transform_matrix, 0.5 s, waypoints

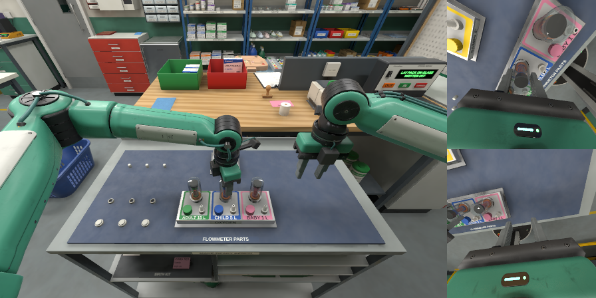R 457 -233 203, -2 1 -100, -1 -100 -1, 42. L 487 -10 107, 0 0 -100, -96 -29 0, 39. Base. Head 0 41. Camera 140 -2 570, 75 0 -66, 0 -100 0
right matrix: 1.000 -0.009 -0.017 0.457 -0.008 -1.000 0.007 -0.233 -0.017 -0.007 -1.000 0.203; gripper: 0.042
left matrix: 0.290 -0.957 0.002 0.487 -0.957 -0.290 -0.004 -0.010 0.005 -0.001 -1.000 0.107; gripper: 0.039
base: 0.000 0.000 0.000
head: 0.001 0.717

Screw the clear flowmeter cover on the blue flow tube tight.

right matrix: 1.000 -0.008 -0.017 0.457 -0.008 -1.000 0.007 -0.232 -0.017 -0.006 -1.000 0.203
left matrix: 0.322 -0.947 0.007 0.487 -0.947 -0.322 -0.002 -0.009 0.004 -0.006 -1.000 0.107; gripper: 0.050
